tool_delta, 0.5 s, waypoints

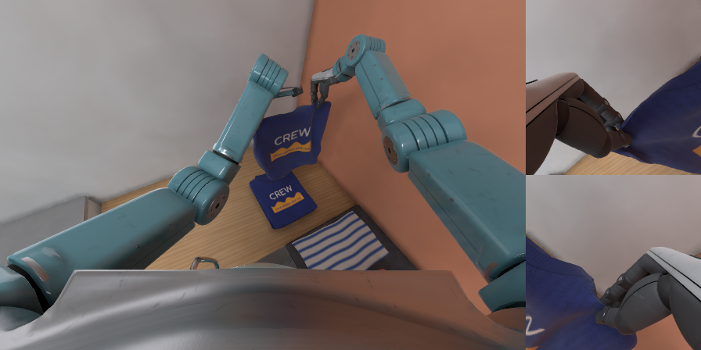R 194 378 591, 0 100 1, -45 -1 89, 2, tips 15 30 125, 21 46 124, 4 48 126. L -25 379 480, 0 100 0, 45 0 -89, 1, tips 16 -32 125, 21 -49 125, 4 -48 126. Base. Head 0 55. Camera 1749, 0 82 57, 100 0 0

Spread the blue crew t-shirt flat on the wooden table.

R500500464501500500498t505541481i497477487m501486491 L500500463500500500499t504460481i497525486m501514491 B500500500
